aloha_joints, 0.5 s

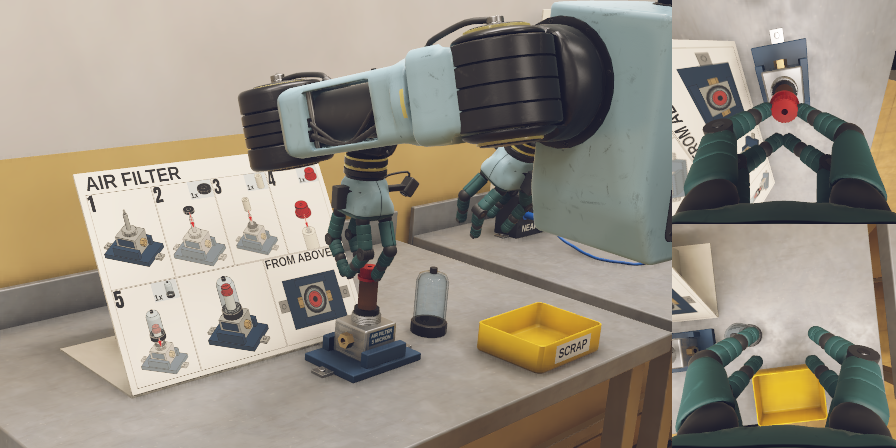R joints 73 63 -88 116 -125 68 -29, 512 -244 176, 43 -1 -90, -2 -100 0, 50, tips 18 -33 131, 19 33 131, -19 33 131, -19 -33 131. L joints 73 15 -86 78 -106 86 -122, 496 24 142, 0 0 -100, -100 7 0, 21, tips 18 19 131, 19 -18 131, -19 -7 127, -19 5 127. Torso joints 831. Base. Camera -535 913 585, 75 -61 -27, -62 -78 6
[1.271, 0.263, -1.494, 1.360, -1.855, 1.509, -2.121, 0.19, 0.018, 0.019, 0.131, 0.019, -0.018, 0.131, -0.019, -0.007, 0.127, -0.019, 0.005, 0.127, 1.273, 1.097, -1.532, 2.019, -2.182, 1.185, -0.510, 0.45, 0.018, -0.033, 0.131, 0.019, 0.033, 0.131, -0.019, 0.033, 0.131, -0.019, -0.033, 0.131, 0.831, 0.000, 0.000, 0.000]

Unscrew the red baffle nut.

[1.192, 0.246, -1.409, 1.418, -1.941, 1.578, -0.750, 0.05, 0.019, 0.003, 0.125, 0.019, 0.005, 0.121, -0.019, 0.004, 0.122, -0.019, -0.006, 0.121, 1.273, 1.096, -1.531, 2.015, -2.178, 1.183, -0.513, 0.45, 0.018, -0.034, 0.130, 0.019, 0.033, 0.131, -0.019, 0.033, 0.131, -0.019, -0.033, 0.131, 0.831, 0.000, 0.000, 0.000]
